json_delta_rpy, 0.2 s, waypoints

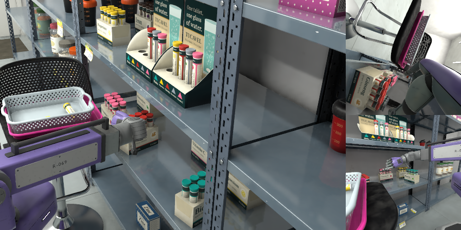R 194 640 213, 3 91 -41, -100 4 0, 54, tips 15 -2 122, 15 97 121, 7 37 87, -9 31 78, -18 33 70. Camera 739 -678 982, -24 86 -45, 96 28 2

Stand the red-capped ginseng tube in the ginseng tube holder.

{"done": true}
